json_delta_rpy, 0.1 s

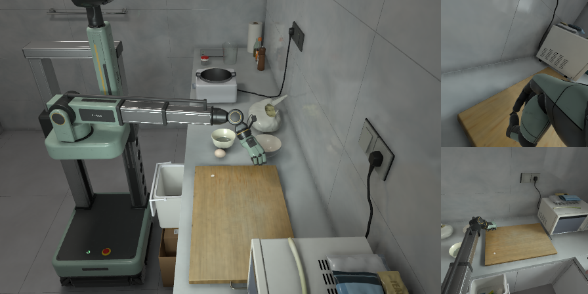R 242 849 81, -3 22 -97, 90 43 7, 0, tips 17 34 106, 19 55 108, 6 43 70, -10 41 62. Camera 1381 634 1003, -81 3 -59, 3 100 1

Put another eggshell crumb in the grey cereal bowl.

{"arm": {"position": {"x": -15.1, "y": 6.7, "z": 3.1}, "rotation": {"roll": 4.1, "pitch": 0.3, "yaw": 0.0}}}
